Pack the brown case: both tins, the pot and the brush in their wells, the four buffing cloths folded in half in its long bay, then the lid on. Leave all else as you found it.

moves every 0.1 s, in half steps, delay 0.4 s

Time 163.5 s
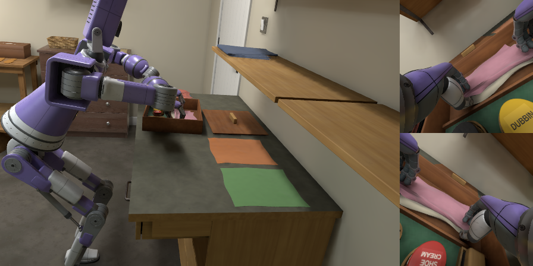C522 R486633623521598501598479505024t515527624i521566625m504566625r487566622e477583550 L483633669520598502402520495024t515473624i521433626m504434625r487434622e386573705

R498490500 L496490501
R494476499 L494478499
R492460500500500502500 L492460500
R492446500499500504500t500498500i500502500m500502500r500502500e504470499 L494446499499500504500t500502500i500498500m500498500r500498500
R498436500500500508500e505444497 L500434500498500509500
R506430501499500513500t500498500i500502500m500503500r500503500e506422490 L508430500499500513500t500503500i500497500m500498500r500498500
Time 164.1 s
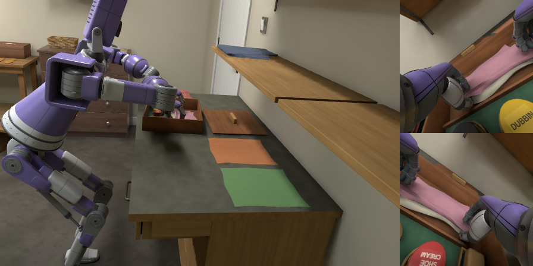C522 R486632623521598501598479505026t515527624i521567625m504567626r487567622e477583550 L483632669520598501402520495025t515473624i521433625m504433625r487433622e386573705

R516432496499500515500t500497500i500503500m500503500r500503500e501412487 L514432499499500515500t500503500i500497500m500497500r500497500
R519442495499500515500i500502500e499434486 L518442496499500515500
R519454495500500510500t500497500i500502500m500502500r500502500e500466484 L519456494500500510500t500503500i500498500m500497500r500497500
R516472496499500506500e500486492 L515472494499500506500
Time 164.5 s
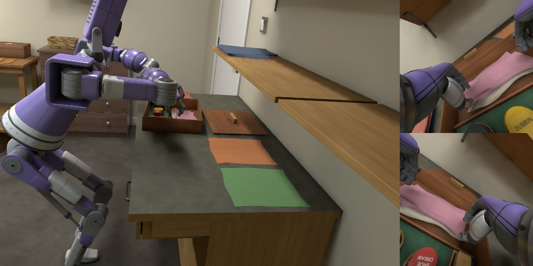C522 R484621623518598501598482505029t515525624i521569625m504569626r487569622e477576550 L482621669518598501402518495028t515474624i521432625m504431625r487431622e384571705

R510486498i500501500 L510486498
hold
hold
hold
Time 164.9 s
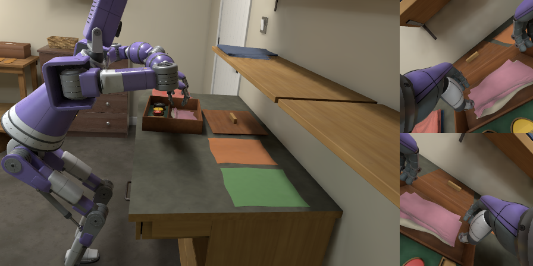C522 R487609622508600501600492506034t515522624i521571625m504572626r487572622e478562547 L485609668508600500400508495034t515477624i521429625m504428625r487428622e392572705

R506500488m500501500r500501500 L506500488i500499500
R514500474t500498500i500502500m500502500r500502500 L513500476t500502500i500498500m500499500r500499500
R525502459500498502500 L523502460
R533504447t500498500i500502500m500502500r500502500 L530502446500498502500t500503500i500498500m500498500r500498500e566504491
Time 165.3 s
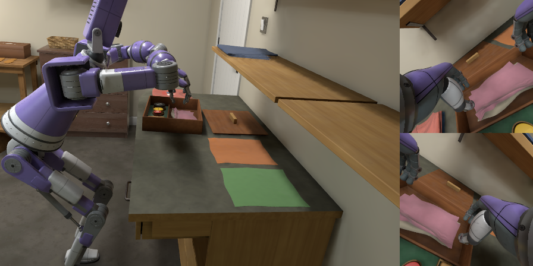C522 R489607622507600500600493505036t515521624i521572625m504572626r487573622e478561546 L486607668507600500400507494036t515479624i521428625m504427625r487427622e394572705

R542504435500498502500t500498500i500502500m500502500r500502500 L538504436500496502500i500498500m500498500r500498500e579502486
R547504429t500498500i500502500m500502500r500502500 L543504430t500502500i500498500m500497500r500497500
R551506427498498500500t500498500i500502500m500502500r500502500 L546506426500498500500t501502500i500498500
R553506426498496500500t500498500i500502500r500502500e493506417 L550508425500498502500t501502500i500498500m500498500r500498500
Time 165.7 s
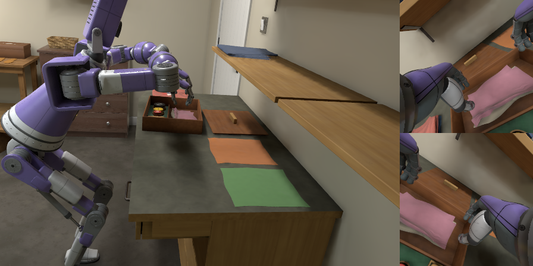C522 R492607615506600501600494506039t515520624i521574626m504574626r487574622e479562541 L489607662507600500400507494039t515480624i521426625m504426626r487426622e400573704

R553506428t500498500i500502500m500502500r500502500e489500425 L549508427500498502500t500502500i500498500m500498500r500498500
R553508428500498502500t501498500i500502500r500502500 L549508429500498500500t500502500i500498500m500498500r500498500
R554508430t501498500i500502500m501502500r500502500 L552508430500498500500t500502500i500498500m500498500r500498500
R555510430500498502500t500498500i500502500r500502500 L552510430500498500500t500502500i500498500m500498500r500498500
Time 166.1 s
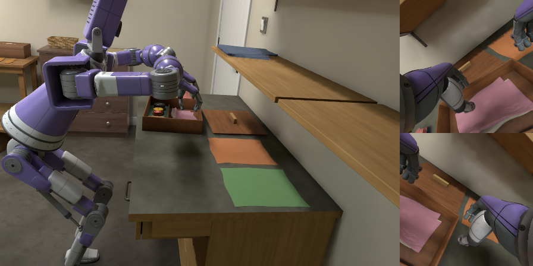C522 R502608600506600500600494508044t514518624i521576626m504576626r487577622e479563524 L499608646506600500400506492044t515483624i521424625m504424626r487423622e418575700

R555512430t500498500m500502500 L552512430500498500500t500502500i500498500
R555514430500498500500t500498500i500502500m500502500r500502500e480508447 L554514430500498500500t500502500i500498500m500498500r500498500
R556514433t500498500e481506455 L552514434500498500500e559498437
R558514433500498500500t500498500i500502500m500502500r500502500e483510463 L554514434t500502500i500498500m500498500r500498500
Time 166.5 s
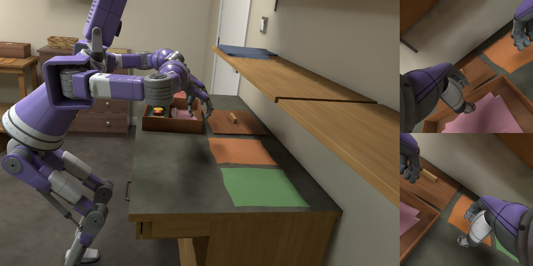C522 R514610585504600500599495510048t515516624i521578626m504578626r487579622e476565508 L510610631504600501401504491048t515485624i521422625m504421626r487421622e436576690

R561518435e484512469 L559518435500498500500
R564520438500498502500t500498500i500502500r500502500 L562520438t500502500r500498500
R567524443i500501500 L563522444498498500500i500499500
R570526447t500498500i500501500m500501500 L566528448i500499500m500499500
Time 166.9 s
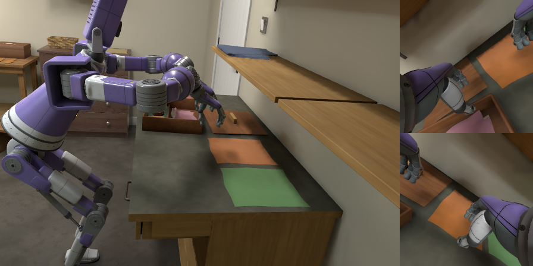C522 R526613570504600501599496511052t515514624i521580626m504580626r487581622e472567497 L521613616504600501401504489052t515487624i521420625m504419626r487419622e450578676

R570528457500500500500 L570530457500498500500t500501500
R573532462498498500500i500501500m500502500r500501500 L571534463t500501500i500499500m500499500
R573540469 L571540469500500500500
R568546474500500500500e516518535 L566548476
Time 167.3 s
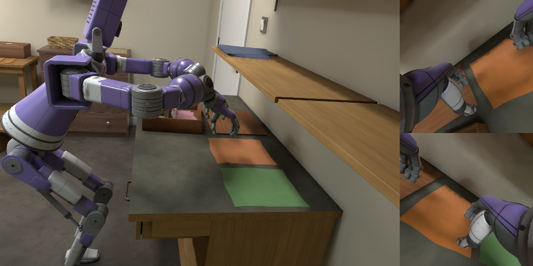C522 R540618556502600501599498512055t515512624i521582626m504582626r487583622e469570492 L534617603502600500401502487055t515488624i521418625m504418626r487417622e460578661

R552550484 L552550484
R535548492 L533550492
R518538498 L518540498
R508526500 L508526500
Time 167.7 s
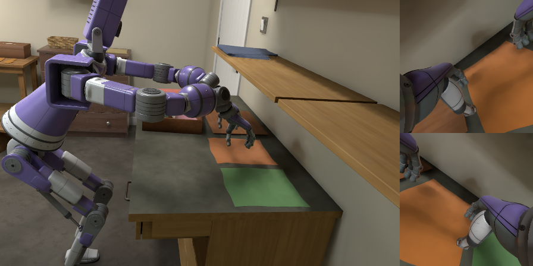C522 R555625548501600500599499513058t515511624i521583626m504583626r487584622e472574496 L549625595501600500401501487057t515489624i521417625m504417626r487417622e466581643

L502514501
R500504500 L500504500
R500500500 L500500500
hold
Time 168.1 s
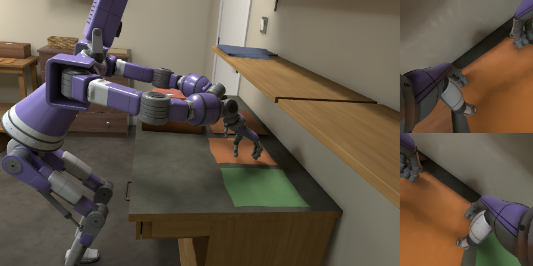C522 R562634546501600500599499513058t515511624i521583626m504584626r487584622e474579502 L556634593501600500401501487057t515489624i521417625m504417626r487417622e467584632

hold
R500508500 L500508500
R500516500 L500516500
R500518500 L500518500
R500516500 L502516500
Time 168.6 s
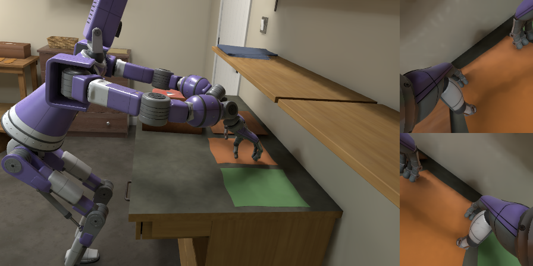C522 R562636546502600500599498513058t515511624i521583626m504584626r487584622e474580502 L556636593502600500401502487057t515489624i521417625m504417626r487417622e467585631

R500514500 L500514502
L500514502
hold
Lt501501500
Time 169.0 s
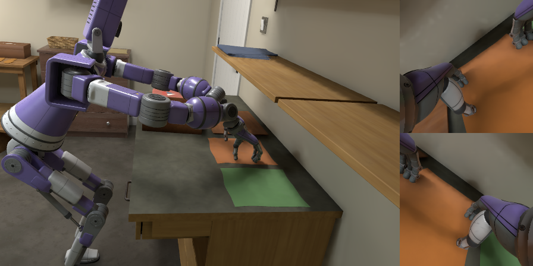C522 R562638547502600500599498513058t515510624i521583626m504584626r487584622e474581503 L556638593502600500401502487057t515490624i521417625m504417626r487417622e467586631

R500512498t501500501 L500512502
hold
Rm500500499 Lt502501501m500499500
hold
R500512500t502499500
hold
Rm500500501
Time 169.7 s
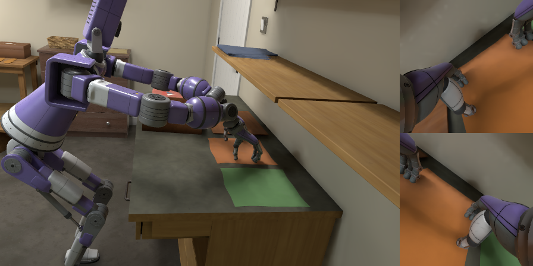C522 R562638547501600500599499513058t514511624i521583625m504584626r487584622e474581503 L556638593502600500401502487057t514489624i521417625m504417625r487417622e467587630

Rt502498500
R500510498
Lt502502500
Rt501500500r500498500 Lt501500500i500501500m500502500r500501500
R500512500500500500500t501507500i500496500m500498500r500494500 L500512500500498500500t501495500i500504500r500505500
R498512499t501516498i499491499m500495499 L498512500t501485499i499509500m500504500
Rt502525496i499487498m500492498 L498510500500500500500t502476496i499514499m500507499r500505500
R498510499t502527495i500486498m500491498r500496500 L498512500t503473495i499514498m500509499r500504500
R498510499m500492499r500494500 L498512500i500511498m500510499r500507500
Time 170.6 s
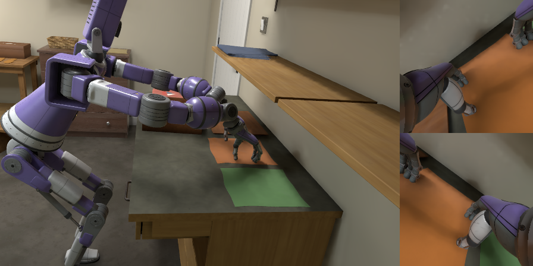C522 R562638547501600500599499513057t515511624i521583625m504584626r487584622e474581503 L556638593501600500401501487057t515489625i521417625m504416625r487417622e467586630

R496508499t500506499m500494500r500493500 L494510501t500494499r500507500
R493508497t500495502i500500501m500498501r500497500 L494510499t499504501i500500501m500504500r500504500
Rt499486504i500505501m500501501r500501500 L494510499t498513504i500493502m500500501r500499500
R496510499t499482504i500508502m500503502r500504500 L494510499t498518504i501490502m500498502r500496500
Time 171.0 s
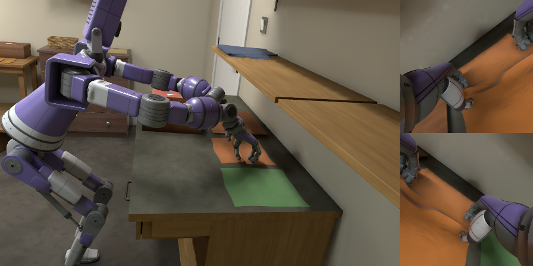C522 R562638547501600500599499513027t516532621i520571624m504577624r487578622e474581502 L555638593501600500401501487028t516469622i520430624m504422624r487423622e467587631

R496510499i500506502m500501502r500501500 L494510499t499513503i501492502m500500502r500498500
R493512497t499487502i500504501m500500501 Lt500511502i501493501m500501501
Rt499493501i500500501m500498500r500497500 L494514501i500498500m500503500r500502500
R493514497t500496501i500499500m500497500 L494514499t500507501m500504500
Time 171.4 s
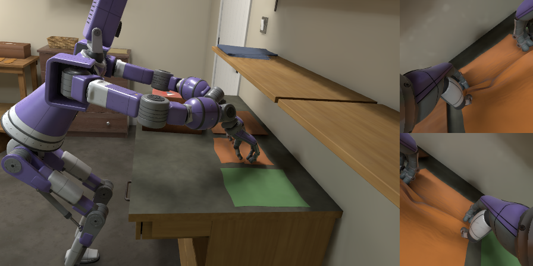C522 R561638546502600500599498513022t516533622i521567624m504573624r487572622e474581501 L555638593502600500401502487021t516467622i520435624m504427624r487429622e467587632

R493514497t500498501i500497500r500497500 L494514499t500504501i500503500r500503500
R493514497t500502501i500495499m500499500r500495500 L494514499t500498500m500501500r500504500
R493512497t501511498i500489498m500497499r500495500 L492514500t501488498i500508499m500503499
R493512497t502520494i500485496m500494498r500496500 Lt502479494i499513497m500507498r500503500
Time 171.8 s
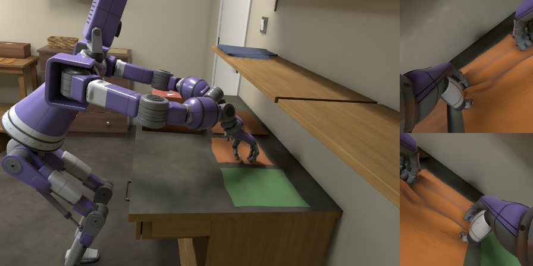C522 R560638546502600501599498513034t515525623i521573626m504574625r487573622e473581501 L554638593502600500401502487033t515475624i521426626m504426626r487427622e467587633

R495512497t502521493i500486496m500492498r500497500 L494512499t502478493i499515496m500508498r500503500
Rt501516495m500493499r500497500 L494512499t501484494i499513497m500507498r500504500
R495508497i500494499m500494500r500496500 L494510501t501492497i500508498m500505499r500504500
R493510497t500507498r500496500 L494510501i500507499m500504500r500504500
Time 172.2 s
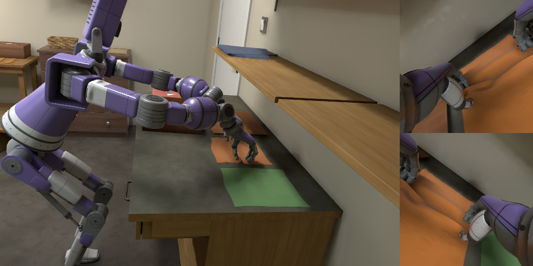C522 R559638546502600501599498513027t515528623i521568625m504572625r487568622e473581500 L553638593502600500401502487028t515472623i521428625m504428625r487431622e466588634

R493512497t500508497i499492498m500495499r500496500 L494510501t501494498
Rt501509497i499491497m500494499r500496500 L494512501t500493498i500508498m500504500r500503500
R493512497i499490497 L494512501t500492497i500509497m500504499r500503500
Rt501510496r500497500 L494514499t500491497i500510497m500505499
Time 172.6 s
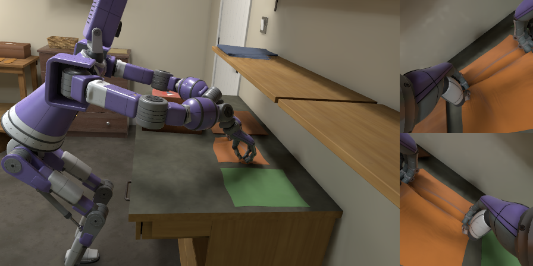C522 R558638546502600500599498513003t517544619i521559623m504565624r487564622e472581499 L552638592502600500401502487000t517453618i520439623m504437623r487435622e466588635

R493514497t501510496i500488497m500494499 L494514499r500502500
R493514497t501511495i500488496r500498500 L492514500i500511497
R493514497m500494498r500498500 L492514500t500491496m501505499r500502500
R493514497t500512495i499488495m500494498r500498500
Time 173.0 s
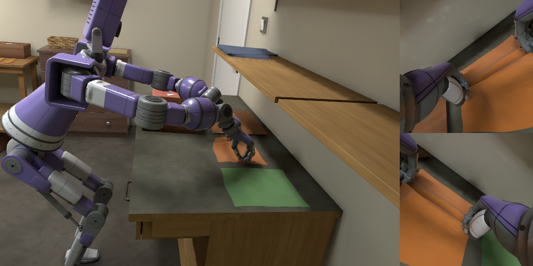C522 R558638546502600500599498513001t517545620i520559624m504562624r487560622e472581498 L551638592502600500401502487000t517453619i521439624m504438624r487439622e466588636

R493514497 L494514499t500490495i499513496m500505498
R493514496 L492512500m500505498
R493512496i500487495m501494498r500498500 Lr500501500
L494514501
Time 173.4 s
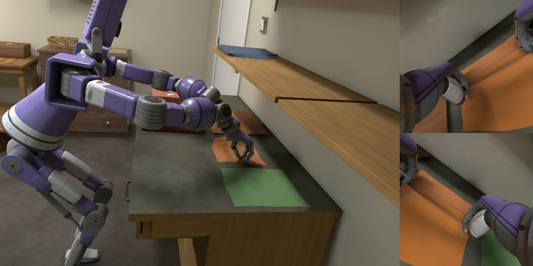C522 R557638546503600501599497513000t517545620i521558624m504561624r487558622e472581497 L551638592502600500401502487000t517452619i521438624m504439624r487441622e466588637

Lt500489495
R498514499t501512495i500486495m500494498
hold
R498512499 L499512502m500505499
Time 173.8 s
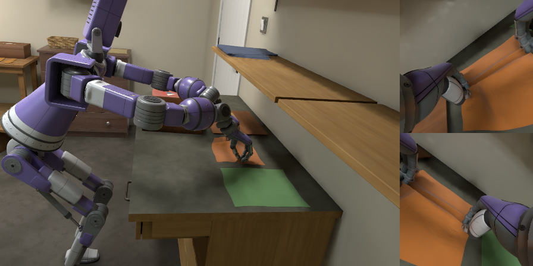C522 R556638546502600501599498513000t517546620i520559624m504560624r487556622e471581496 L550638592502600500401502487000t517453620i521439624m504440624r487442622e466589637

hold
Rm500493498r500499500 Lm500505498
Ri500486495 Li499514496r500501500
Rt501513494 Lt500488495
Ri499485495 Lm501505498
Rt500514494 L497514503
L497512503i500514495r500501500
R497506497i500485494m501493497r500499500 L497506503t501487494m500506498
R497496497499500504500t501515494 L499496502
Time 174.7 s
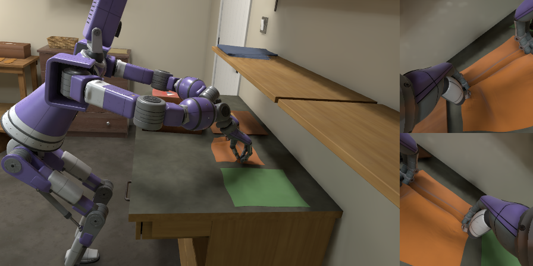C522 R556638546502600501599498513000t518546621i521558625m504559625r487554622e471581496 L550638592502600500401502487000t517453620i520439625m504441624r487443622e466589637

R497478497i500484494 L498478500501500504500
R496462499r500499500 L496462501i499515495
R489450498498500500500m500495498r500499500 L489450498
R483446498t501512494r500498500 L484446500502498500500r500501500
R479446497t501513494i498485494 L479446499t500486494
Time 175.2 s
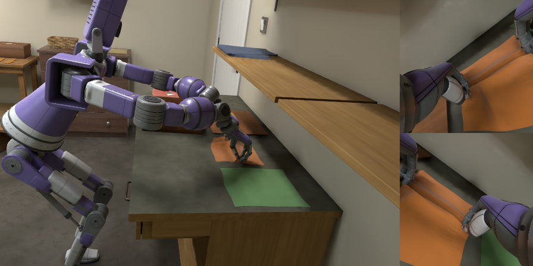C522 R555637546501600500599499513000t518546621i521558626m504558625r487553622e471581496 L549638592501600500401501487000t518453620i521439625m504442624r487444622e466588638

R476448495e489470480 L476450495m500506498
R474448496 L474448496
R472450494 L472448496499500502500t500485493i499516494r500501500
R470452495500502502500m500496498 L470452495499502504500e499472515
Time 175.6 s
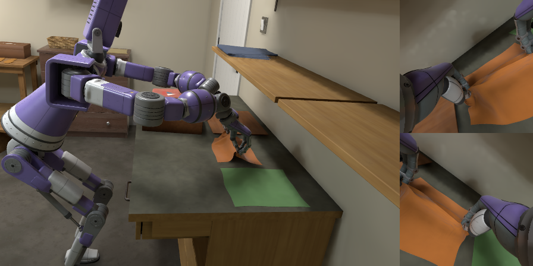C522 R553628546500600500599500514000t516549620i522556625m504555624r487552622e470577494 L547628592501600501401501486000t517453621i521440625m504442624r487445622e466584640

R470452495501502504500 L470452495
R466452496 L470452497m501506497
R466454496499500502500 L469454499500500502500
R466454502 L467454501
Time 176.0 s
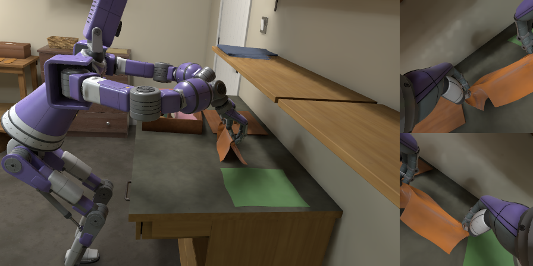C522 R548618545500600500599500514000t516549621i520556625m504554624r487551622e468571489 L542618591501600501401501486000t517453621i521439626m504443625r487445622e466580643

R464454506498502500500 L466452506500502502500
R465456510 L468454512
R467458516500502502500e496474499 L469456516e498490511
R471464515 L471464515500502500500e493480522
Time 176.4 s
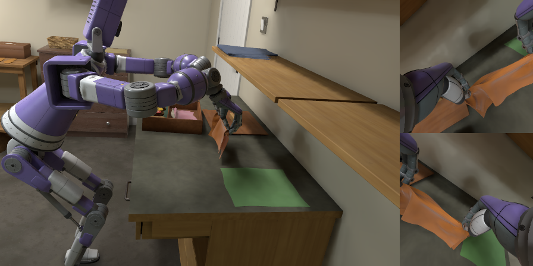C522 R540606544499600500599501513000t516549621i520556625m504554624r487551622e465567486 L535606590499600501401499487000t517453621i521439626m504443625r487446622e466574646

R476470514 L476472514e491476525
R482480510 L484480512
R489488507 L490488509
R497494503
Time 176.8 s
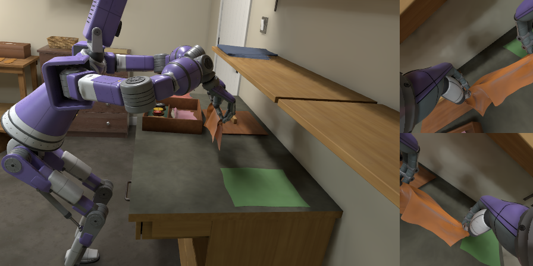C522 R533596546499600499599501511000t516549621i520556625m504554624r487551622e464562484 L528596592499600501401499488000t517453621i521439626m504443625r487446622e465571650

R499498502500502500500 L498498500
hold
hold
hold
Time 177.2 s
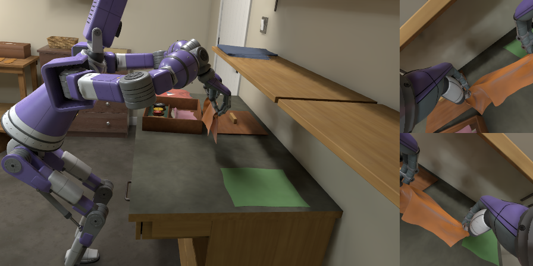C522 R529592548498600500599502511000t516549621i520556625m504554624r487551622e464560485 L524592594499600501401499489000t517453621i521439626m504443625r487446622e463568654

hold
hold
hold
hold
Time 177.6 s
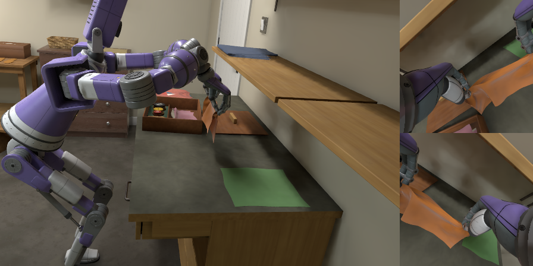C522 R529591549498600500599502510000t516549621i520556625m504554624r487551622e464560485 L523591595499600501401499489000t517453621i521439626m504443625r487446622e463567654

L500500502
R502500510499500496500 L503500512500502498500
R503500524501502494500 L506498525501504494500
R504500542502504489500 L510498543500504490500
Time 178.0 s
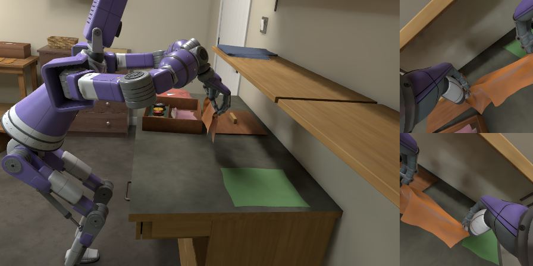C522 R529591549498600500599502510000t516549621i520556625m504554624r487551622e464560485 L524591595499600501401499489000t517453621i521439626m504443625r487446622e463567654

R504498554501504485500 L515498554499504488500
R505500567501504485500e524494540 L513500567501506485500
R505500575501504485500e525490547 L511500575501506485500
R503500582501504487500e527490555 L509500582499504488500
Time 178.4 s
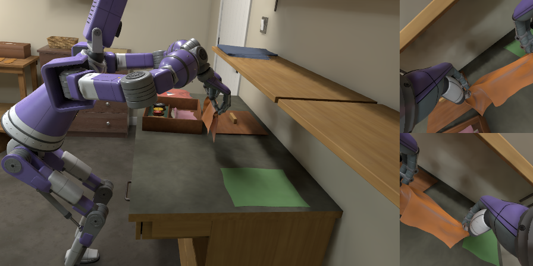C522 R529591551501600500600499510000t516549621i520556625m504554624r487551622e465560486 L524591597501600501400501490000t517453621i521439626m504443625r487446622e462568656

R500502580502502489500 L505500583500502490500
R500504578500500492500 L502504580500500492500
R500508578501500494500 L500508580501500494500
R498508581501500494500 L499508582501500496500e454506550
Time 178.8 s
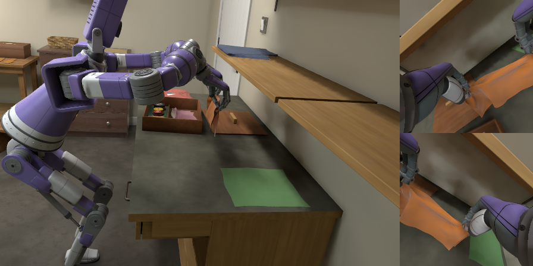C522 R530591562510600500599490507000t516549621i520556625m504554624r487551622e470559494 L527591608510600501401510494000t517453621i521439626m504443625r487446622e457571668

R498510579501500494500e515496566 L499510582501500496500
R498510579 L499510582499498496500
R499510576 L498512581499498496500
R499516576500500498500 L498514581
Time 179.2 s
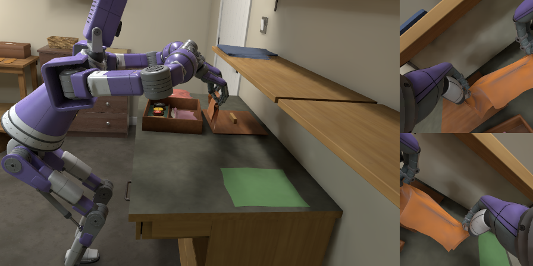C522 R531592582517598501598483506000t516549621i520556625m504554624r487551622e475558508 L529591628518598501402518495000t517453621i521439626m504443625r487446622e448574679

R497516577 L498516579500500500500
R495520577e499504576 L496520581
R494524571e496506571 L495524575
R494524563e494508563 L493522567
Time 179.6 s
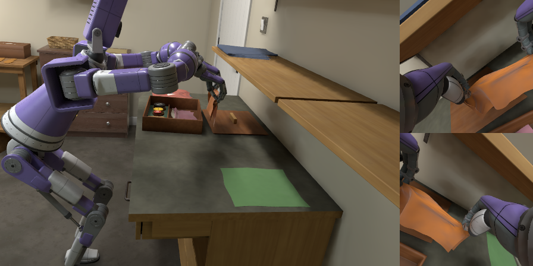C522 R531594599520598501598480506000t516549621i520556625m504554624r487551622e478558524 L528594646521598501402521495000t517453621i521439626m504443625r487446622e438576688

R495522550 L494520555
R498514533 L496514538
R498510519 L497510523
R496508507 L494506512
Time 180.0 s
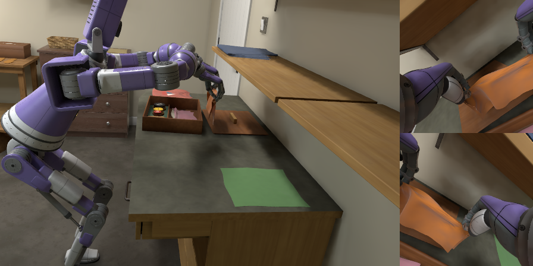C522 R530597614521598501598479506000t516549621i520556625m504554624r487551622e479560540 L528597660520598501402520495000t517453621i521439626m504443625r487446622e430577694

R490508500 L490506502
R485508495 L484508500
R480510494500500502500 L477510497500500502500
R472512496 L471512499
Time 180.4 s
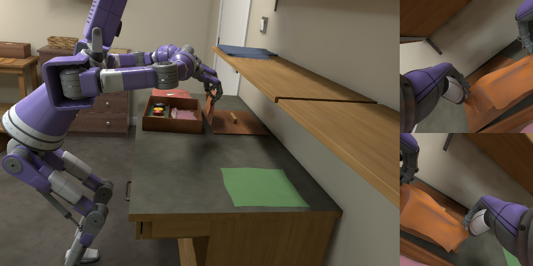C522 R529601624521598501598479506000t516549621i520556625m504554624r487551622e477562548 L527601671520598501402521495000t517453621i521439626m504443625r487446622e425578696

R469514497499500502500 L467512499500500502500
R469512497499500504500 L467512499499500504500
R466512496 L467512498
R466510496499500506500 L465510498499500506500
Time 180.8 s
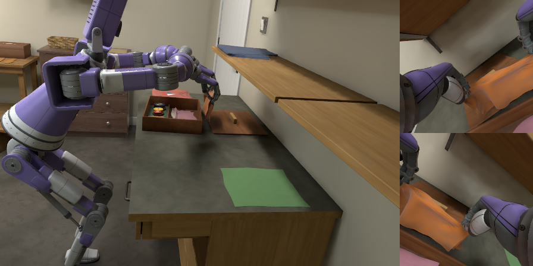C522 R526603624521598501598479506000t516549621i520556625m504554624r487551622e478563547 L524603671520598501402520495000t517453621i521439626m504443625r487446622e422579698

R467510498e500494500 L465510498
R467512498499500504500 L465512498499500504500
R469514497499500504500 L467514499499500504500e475490508
R469516497 L469514499
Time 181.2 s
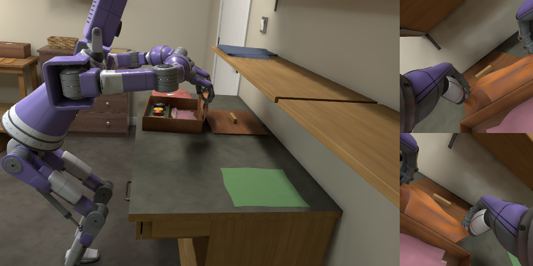C522 R519606624519598501598481506000t516549621i520556625m504554624r487551622e478564546 L517606671518598501402518495000t517453621i521439626m504443625r487446622e417579700

R469518497 L469516499500500502500
R469520497 L469520497
R471520499 L469520499
R473522498 L469522499
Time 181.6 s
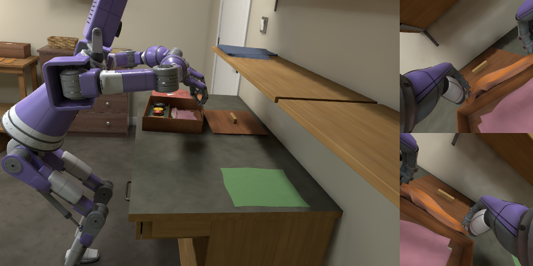C522 R511608623515599501599485506000t516549621i520556625m504554624r487551622e478564545 L509608671515599500401515495000t517453621i521439626m504443625r487446622e411578702

R473522498 L471524499
R470524497 L473524498
R472524496500500498500 L473524498500500498500
R473526498499500496500 L473526498499500496500
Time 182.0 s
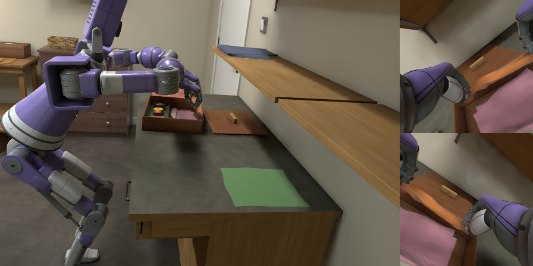C522 R505612623515599501599485506000t516549621i520556625m504554624r487551622e478566545 L503612670514599501401515495000t517453621i521439626m504443625r487446622e405577703

R475526498 L473526500
R475526498500500498500e499508504 L473526500500500498500
R477526497501500498500 L475526498500500498500
R475526498499500496500 L475526498501500496500
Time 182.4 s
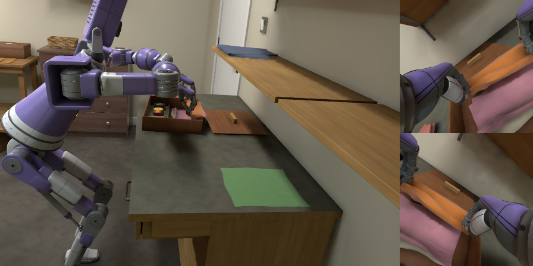C522 R499617622516599501599484506000t516549621i520556625m504554624r487551622e479569546 L497617670515599501401515495000t517453621i521439626m504443625r487446622e399576704

R475526498 L473528500
R475526498500502498500 L475528500500500498500
R477528497 L477526499500500498500
R479524499500500498500 L479524499500500498500
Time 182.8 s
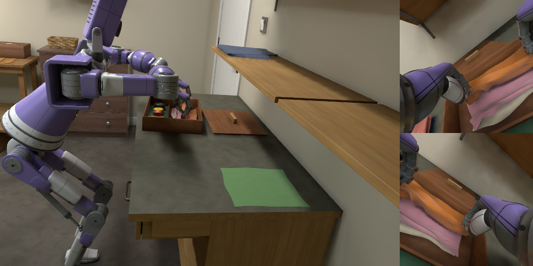C522 R493623622518598501598482506000t516549621i520556625m504554624r487551622e478572547 L491622670517598501402517495000t517453621i521439626m504443625r487446622e393575705

R485518499 L482520500
R489514498500500498500 L487514499500500498500
R491510498 L492510500
hold
